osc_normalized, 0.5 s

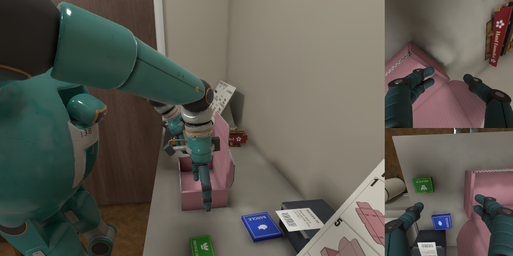R 488 -230 116, 7 0 -100, -1 100 0, 98, tips 0 -58 146, 12 57 147, -12 57 147. L 494 57 111, 52 17 -84, 52 72 46, 55, tips 0 37 146, 12 -35 147, -12 -36 146. Base. Camera 430 -646 425, 8 94 -33, 100 -9 -2

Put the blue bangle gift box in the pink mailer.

[0.396, -0.407, -0.053, 0.008, -0.126, 0.002, -0.58, 0.000, 0.000, 0.000, 0.000, 0.000, 0.000, 0.000, 0.000, 0.000, -0.103, 0.186, 0.057, -0.301, 0.191, 0.384, 0.13, 0.000, 0.000, 0.000, 0.000, 0.000, 0.000, 0.000, 0.000, 0.000, 0.000, 0.000, 0.000]
